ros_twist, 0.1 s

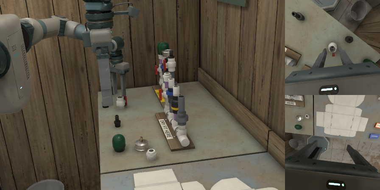R 418 -313 397, 0 0 -100, 0 -100 0, 128. L 458 495 93, -1 0 -100, -70 72 0, 51. Base. Camera 440 -1114 682, 8 93 -36, 99 -11 -6

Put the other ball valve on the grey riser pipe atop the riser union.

right_twist: {linear: {x: 0.000, y: 0.000, z: 0.000}, angular: {x: 0.00, y: 0.00, z: 0.00}}
right_gripper: {position: 0.128}
left_twist: {linear: {x: 0.000, y: 0.000, z: 0.000}, angular: {x: 0.00, y: 0.00, z: 0.00}}
left_gripper: {position: 0.051}
cmd_vel: {linear: {x: 0.000, y: 0.000}, angular: {z: 0.00}}
